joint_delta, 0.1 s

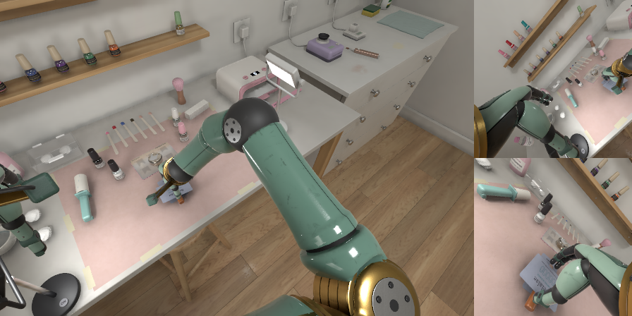R joints 115 7 19 88 -118 -21 113, 508 -134 29, 0 3 -100, 100 -8 0, 56, tips 13 5 105, 18 73 105, 3 73 105. L joints 150 27 67 105 107 74 -108, 386 71 306, 0 0 -100, -100 0 0, 81, tips 13 10 103, 18 -89 104, 3 -89 105. Torso joints 596. Camera 117 -47 591, 50 -39 -77, -62 -79 0

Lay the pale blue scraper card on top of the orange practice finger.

R515498496509513503492499t500500499i500500500m500500500
